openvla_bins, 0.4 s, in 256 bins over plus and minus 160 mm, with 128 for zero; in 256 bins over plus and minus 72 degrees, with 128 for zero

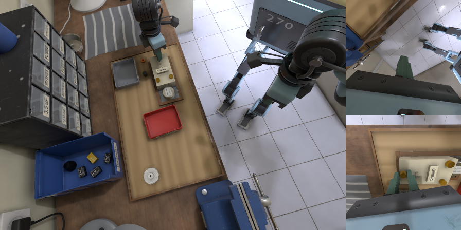R -63 -249 710, 9 35 93, 46 81 -35, 22. L 260 -42 468, 9 35 93, 58 -78 24, 0. Base. Camera 1532, -9 -34 -93

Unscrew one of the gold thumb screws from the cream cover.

128 128 128 135 159 209 50 128 128 128 128 128 128 0 128 128 128
